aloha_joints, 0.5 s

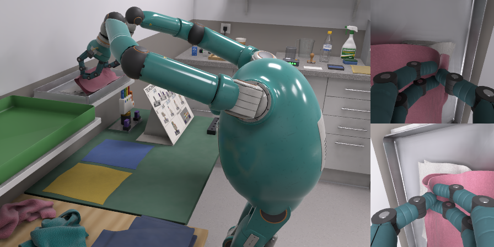R joints 113 42 -69 70 -103 85 52, 655 -79 411, 54 1 -84, -84 -1 -54, 0, tips 0 -3 141, 12 9 144, -12 2 145. L joints 113 46 -69 75 -103 86 55, 644 104 405, 53 2 -85, 85 2 53, 0, tips 0 12 142, 12 -2 142, -12 3 145. Torso joints 469. Base. Camera -131 1350 776, 27 -89 -36, -95 -31 3
[1.965, 0.803, -1.212, 1.314, -1.794, 1.498, 0.965, 0.00, 0.000, 0.012, 0.142, 0.012, -0.002, 0.142, -0.012, 0.003, 0.145, 1.981, 0.731, -1.203, 1.223, -1.802, 1.483, 0.913, 0.00, 0.000, -0.003, 0.141, 0.012, 0.009, 0.144, -0.012, 0.002, 0.145, 0.469, 0.000, 0.000, 0.000]

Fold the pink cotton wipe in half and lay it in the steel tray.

[1.947, 0.739, -1.229, 1.164, -1.850, 1.408, 0.889, 0.00, 0.000, -0.007, 0.132, 0.012, 0.006, 0.137, -0.012, 0.021, 0.134, 1.966, 0.658, -1.222, 1.059, -1.856, 1.386, 0.830, 0.00, 0.000, 0.015, 0.130, 0.012, -0.005, 0.137, -0.012, -0.016, 0.134, 0.469, 0.000, 0.000, 0.000]
